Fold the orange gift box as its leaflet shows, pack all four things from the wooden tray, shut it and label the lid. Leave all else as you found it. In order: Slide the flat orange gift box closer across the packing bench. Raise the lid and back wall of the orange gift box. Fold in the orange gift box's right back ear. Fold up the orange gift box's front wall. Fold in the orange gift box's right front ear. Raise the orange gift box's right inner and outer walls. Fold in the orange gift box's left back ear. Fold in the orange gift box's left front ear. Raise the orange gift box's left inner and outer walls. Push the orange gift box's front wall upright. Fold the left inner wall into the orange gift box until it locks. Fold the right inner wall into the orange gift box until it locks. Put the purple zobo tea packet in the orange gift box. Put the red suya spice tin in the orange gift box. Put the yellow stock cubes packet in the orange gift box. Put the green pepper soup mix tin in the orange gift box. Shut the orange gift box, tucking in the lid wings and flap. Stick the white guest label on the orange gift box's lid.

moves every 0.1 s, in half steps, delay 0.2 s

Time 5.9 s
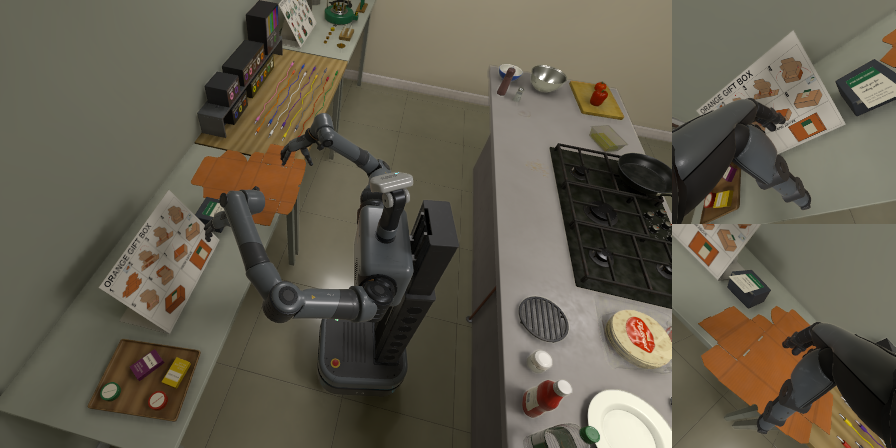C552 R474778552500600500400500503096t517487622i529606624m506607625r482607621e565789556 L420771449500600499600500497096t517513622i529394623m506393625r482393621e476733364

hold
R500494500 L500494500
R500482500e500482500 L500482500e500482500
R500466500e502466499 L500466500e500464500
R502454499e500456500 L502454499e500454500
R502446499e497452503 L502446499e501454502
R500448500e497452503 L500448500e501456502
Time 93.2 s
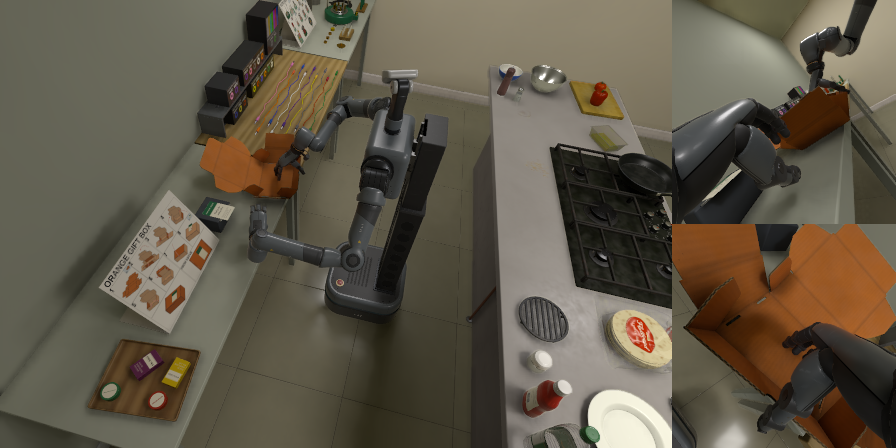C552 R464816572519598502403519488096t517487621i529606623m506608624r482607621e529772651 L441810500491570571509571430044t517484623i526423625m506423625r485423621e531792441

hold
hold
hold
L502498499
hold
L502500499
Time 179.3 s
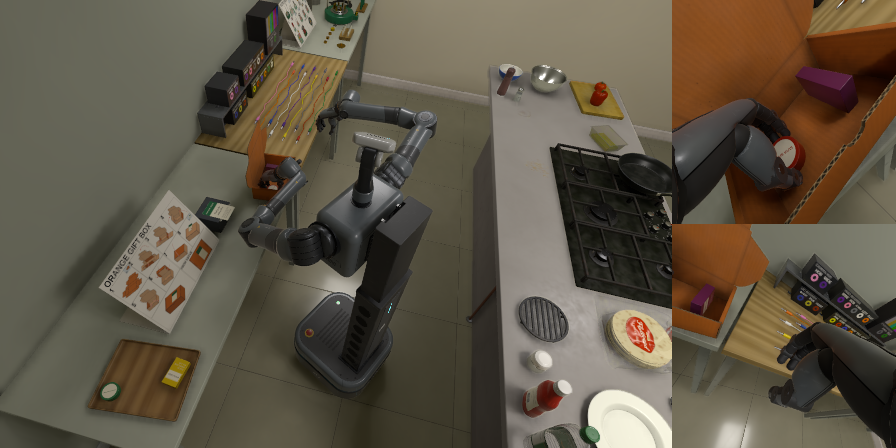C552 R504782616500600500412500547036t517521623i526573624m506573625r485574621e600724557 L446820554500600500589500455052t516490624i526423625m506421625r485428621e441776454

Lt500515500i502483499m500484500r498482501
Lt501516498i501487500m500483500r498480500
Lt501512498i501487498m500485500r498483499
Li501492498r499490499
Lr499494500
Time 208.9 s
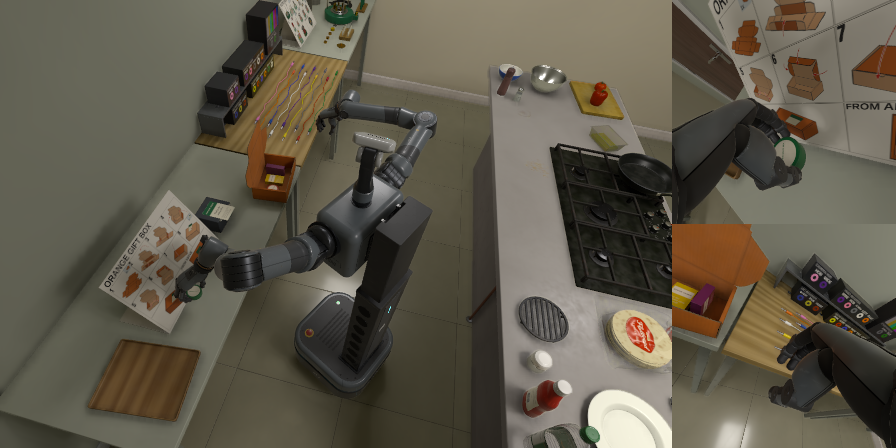C552 R504782616500600500412500547036t517521623i526573624m506573625r485574621e600724557 L392806413500600500583500555046t517486624i526425624m506422625r485430621e451701367

L532500628500520500500e433680523
L539502630502526499500e443646556
L549500629500534500500
L559498626500540500500
L567494619500544500500
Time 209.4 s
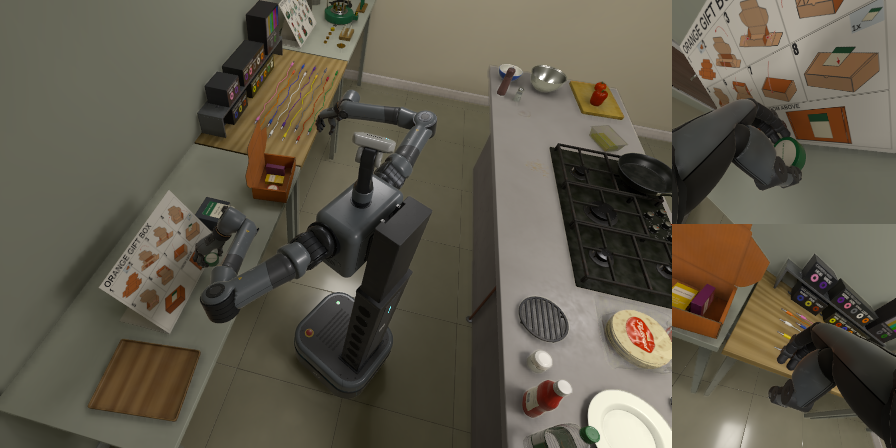C552 R503782615500600500412500547036t517521623i526573624m506573625r485574621e600723557 L400805449500600500591500542046t517486624i526425624m506422625r485430621e432745369

L573492614502546499500e473546586
L576490611502546499500e476534586
L579488609502546499500e481528592
L580486607502542499500e486524595
L580486610502540499500e493520603
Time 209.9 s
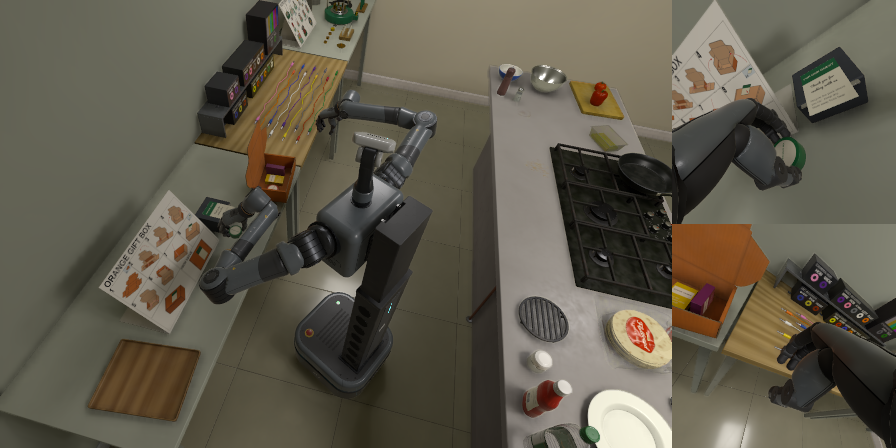C552 R503782616500600500412500547036t517521623i526573624m506573625r485574621e600724557 L419803482500600499600500502046t517486624i526425624m506422625r485430621e423762393

L573484614502534499500e500512615
L564484616502528499500e507504617
L554484622502518499500e515496620
L542484627502510499500e527492621
L526484630502502499500e535482619
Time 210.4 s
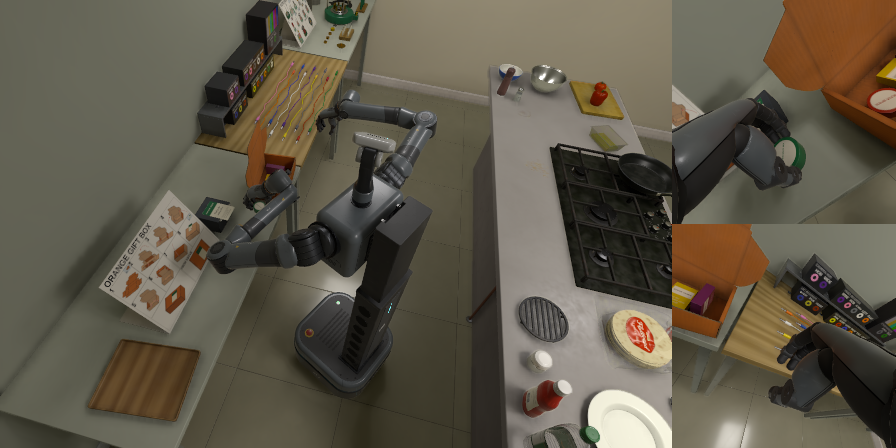C552 R504782616500600500412500547036t517521623i526573624m506573625r485574621e600724557 L439799512500600499595500468046t517486624i526425624m506422625r485430621e422766424

L511486627502492499500e543474613
L502488614503486500500
L497490589504488499500
L494494558503492497500
L494496524
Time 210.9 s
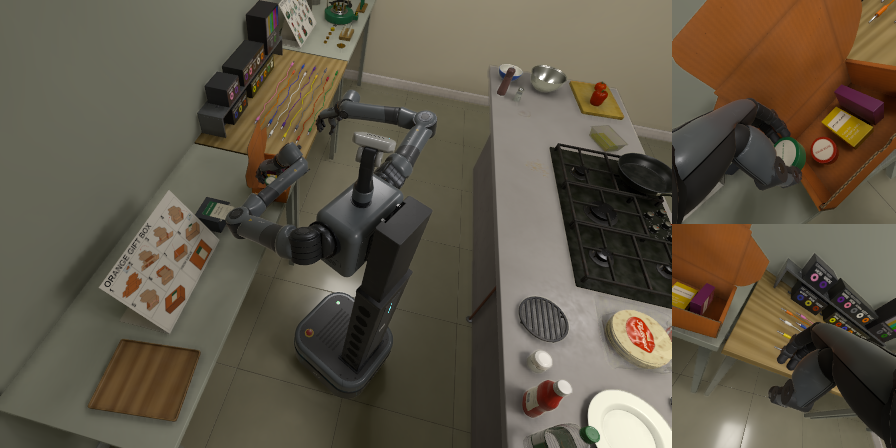C552 R504782616500600500412500547036t517521623i526573624m506573625r485574621e600724557 L447795546499600498595500468046t517486624i526425624m506422625r485430621e433761456

hold
L496500498503498500500
hold
hold
hold
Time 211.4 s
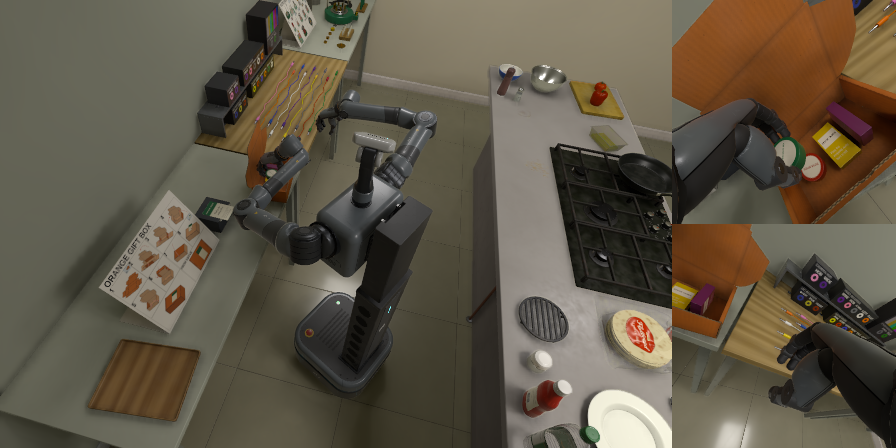C552 R503782616500600500412500547036t517521623i526573624m506573625r485574621e600724557 L446795554500600500596500472046t517486624i526425624m506422625r485430621e437759462

hold
hold
L497500500
hold
hold
hold
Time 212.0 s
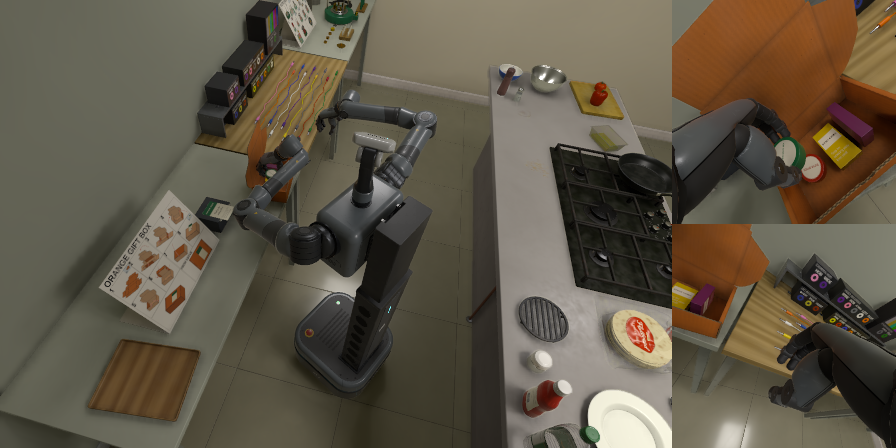C552 R503782616500600500412500547036t517521623i526573624m506573625r485574621e600724557 L446795554500600500596500472046t517486624i526425624m506422625r485430621e437759461

L500530497
L500562497
L500580497
L500578497e506526492
L502564499e505518493
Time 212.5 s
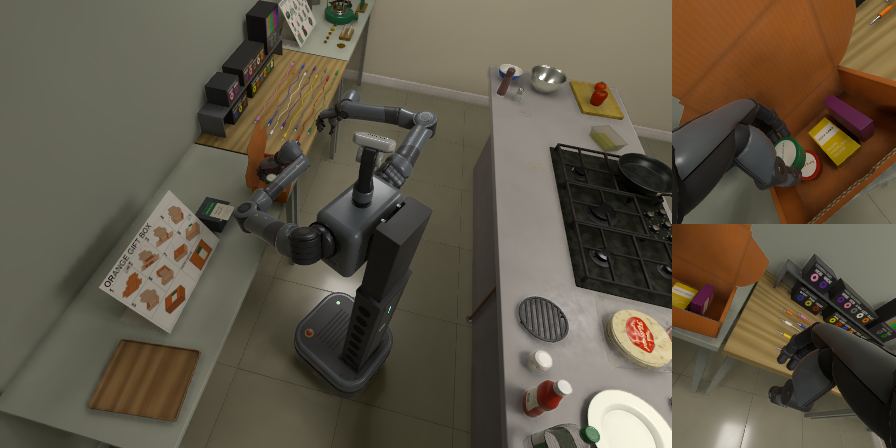C552 R504782616500600500412500547036t517521623i526573624m506573625r485574621e600724557 L446803553500600500596500472046t517486624i526425624m506422625r485430621e438762461

L500542500
L502522499500502500500
hold
hold
hold
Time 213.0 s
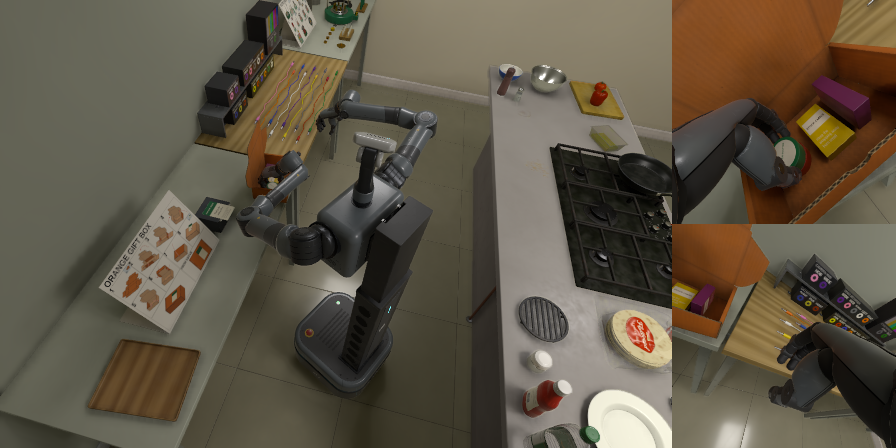C552 R504782615500600500412500547036t517521623i526573624m506573625r485574621e600723557 L446815553500600500596500471046t517486624i526425624m506422624r485430621e439767459

hold
hold
hold
hold
hold
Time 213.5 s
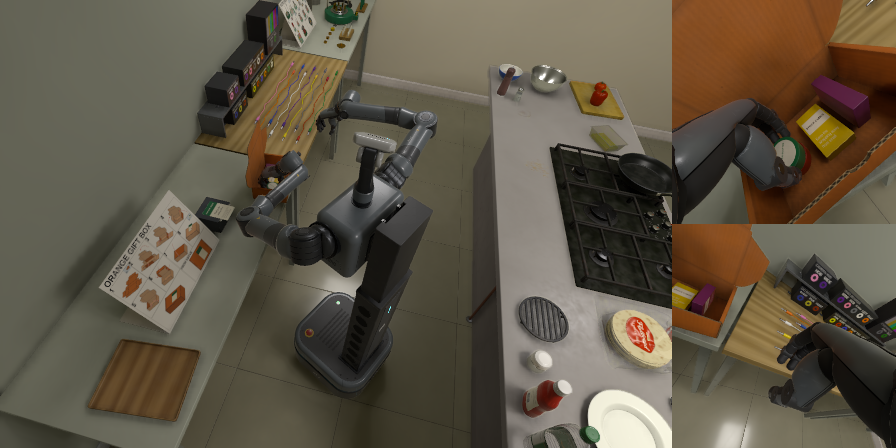C552 R504782615500600500412500547036t517521623i526573624m506573625r485574621e600724557 L446815553500600500596500471046t517486624i526425624m506422624r485430621e439767459

hold
hold
hold
hold
hold
